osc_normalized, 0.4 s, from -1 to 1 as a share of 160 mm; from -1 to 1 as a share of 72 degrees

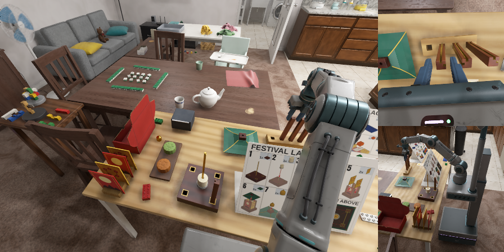R 720 -187 184, 10 2 -100, 7 -100 -2, 34. Base. Camera 4 169 725, 70 16 -69, 23 -97 0

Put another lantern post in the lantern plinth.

[-0.001, 0.000, -0.032, 0.000, 0.000, 0.000, 0.38, 0.000, 0.000, 0.000]
